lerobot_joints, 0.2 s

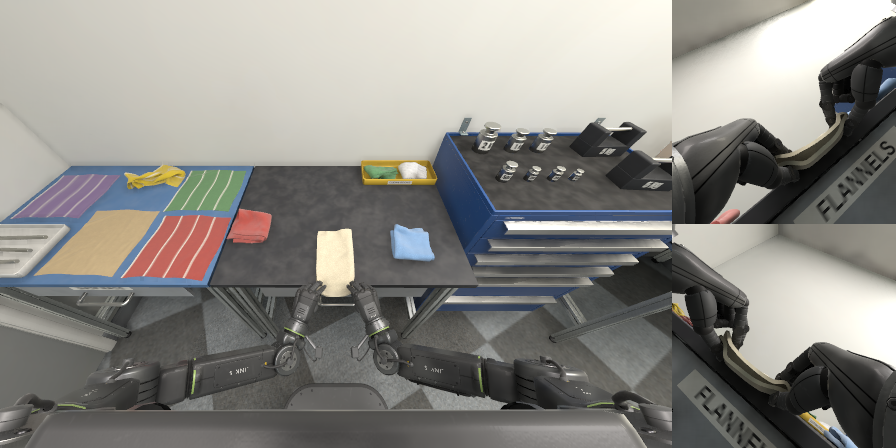R joints 16 34 -84 90 -96 -61 131, 413 -47 811, 80 33 -50, 46 19 87, 2, tips 13 29 105, 20 43 106, 8 44 107, -8 34 52, -17 33 47. L joints 16 33 -83 90 -96 -61 130, 413 45 810, 81 -32 -49, -46 18 -87, 2, tips 13 -29 106, 22 -42 106, 8 -45 107, -8 -34 52, -17 -33 47. Torso joints 783. Base. Head 0 50. Camera 128 0 1449, 64 0 -77, 0 -100 0
{"right_j1.pos": 16.2, "right_j2.pos": 34.2, "right_j3.pos": -83.6, "right_j4.pos": 90.3, "right_j5.pos": -96.3, "right_j6.pos": -60.7, "right_j7.pos": 130.7, "right_grip.pos": 3, "right_thumb_x.pos": 13.3, "right_thumb_y.pos": 28.9, "right_thumb_z.pos": 105.5, "right_index_x.pos": 20.3, "right_index_y.pos": 42.7, "right_index_z.pos": 105.8, "right_middle_x.pos": 7.8, "right_middle_y.pos": 44.3, "right_middle_z.pos": 107.4, "right_ring_x.pos": -8.1, "right_ring_y.pos": 33.6, "right_ring_z.pos": 52.0, "right_little_x.pos": -17.2, "right_little_y.pos": 32.9, "right_little_z.pos": 46.8, "left_j1.pos": 15.5, "left_j2.pos": 33.3, "left_j3.pos": -83.0, "left_j4.pos": 89.7, "left_j5.pos": -96.5, "left_j6.pos": -61.3, "left_j7.pos": 130.2, "left_grip.pos": 2, "left_thumb_x.pos": 13.4, "left_thumb_y.pos": -29.4, "left_thumb_z.pos": 105.8, "left_index_x.pos": 21.8, "left_index_y.pos": -42.3, "left_index_z.pos": 105.6, "left_middle_x.pos": 7.6, "left_middle_y.pos": -45.3, "left_middle_z.pos": 106.5, "left_ring_x.pos": -7.8, "left_ring_y.pos": -33.7, "left_ring_z.pos": 52.4, "left_little_x.pos": -17.4, "left_little_y.pos": -33.2, "left_little_z.pos": 47.3, "t1.pos": 782.9, "forward.pos": 0.0, "left.pos": 0.0, "turn_left.pos": 0.0, "pan.pos": -0.1, "tilt.pos": 50.1}

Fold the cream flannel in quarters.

{"right_j1.pos": 16.3, "right_j2.pos": 34.6, "right_j3.pos": -83.4, "right_j4.pos": 91.3, "right_j5.pos": -95.8, "right_j6.pos": -60.3, "right_j7.pos": 130.0, "right_grip.pos": 0, "right_thumb_x.pos": 14.1, "right_thumb_y.pos": 47.9, "right_thumb_z.pos": 98.7, "right_index_x.pos": 17.7, "right_index_y.pos": 33.4, "right_index_z.pos": 101.8, "right_middle_x.pos": 4.6, "right_middle_y.pos": 32.4, "right_middle_z.pos": 100.9, "right_ring_x.pos": -8.1, "right_ring_y.pos": 33.6, "right_ring_z.pos": 50.0, "right_little_x.pos": -17.2, "right_little_y.pos": 32.9, "right_little_z.pos": 45.3, "left_j1.pos": 15.8, "left_j2.pos": 34.2, "left_j3.pos": -82.8, "left_j4.pos": 91.1, "left_j5.pos": -95.8, "left_j6.pos": -60.3, "left_j7.pos": 129.8, "left_grip.pos": 0, "left_thumb_x.pos": 14.6, "left_thumb_y.pos": -50.9, "left_thumb_z.pos": 97.9, "left_index_x.pos": 17.6, "left_index_y.pos": -32.7, "left_index_z.pos": 102.1, "left_middle_x.pos": 4.6, "left_middle_y.pos": -35.6, "left_middle_z.pos": 101.7, "left_ring_x.pos": -7.8, "left_ring_y.pos": -33.7, "left_ring_z.pos": 50.4, "left_little_x.pos": -17.4, "left_little_y.pos": -33.2, "left_little_z.pos": 45.3, "t1.pos": 782.8, "forward.pos": 0.1, "left.pos": -0.1, "turn_left.pos": 0.0, "pan.pos": 0.0, "tilt.pos": 50.1}
